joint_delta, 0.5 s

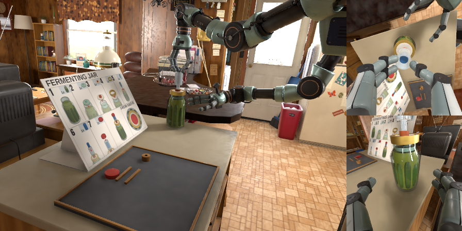R joints 11 -3 69 78 -54 -3, 595 -25 106, 54 81 -23, 83 -56 0, 115, tips 0 -67 145, 12 65 147, -12 65 147. L joints 59 -20 50 -12 -109 13, 650 51 273, 3 0 -100, -100 0 -3, 22, tips 0 19 146, 12 -19 146, -12 -21 146. Torso joints 885. Base. Camera 6 908 399, 58 -75 -31, -78 -63 6

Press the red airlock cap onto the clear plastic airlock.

R499500501500500500501t500499500i500501500m500500500 L510501505503486499505t500504500i500496501m500498501 B500500500
